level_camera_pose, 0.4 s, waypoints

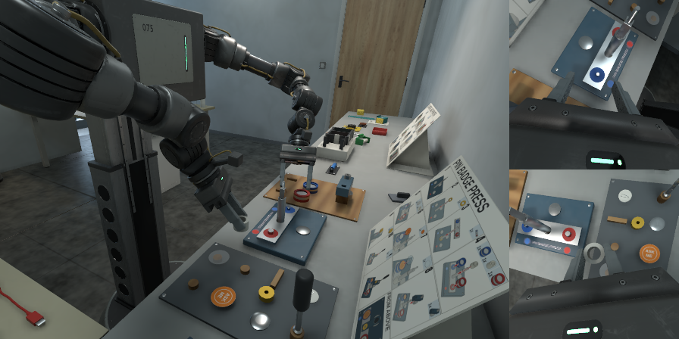R -21 344 525, 57 82 -3, -5 0 -100, 34. L 136 356 746, -11 78 -61, -99 0 17, 69. Base. Camera 451, 1 38 92, 100 -3 0
R495586381557582497495500400034 L534589437489578439401500517069 B500500500

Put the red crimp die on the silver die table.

R518568409558582503504500400028 L544595457515586450404500471069
